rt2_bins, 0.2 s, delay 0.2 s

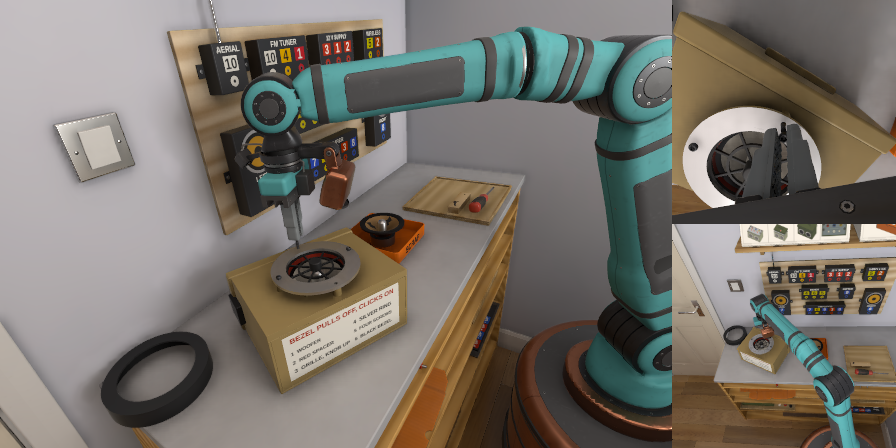R 718 357 1000, 0 0 -100, 19 -98 0, 7. Camera 377 824 1301, 43 -78 -46, -90 -43 -10

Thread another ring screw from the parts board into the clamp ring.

0 128 128 125 128 128 128 254
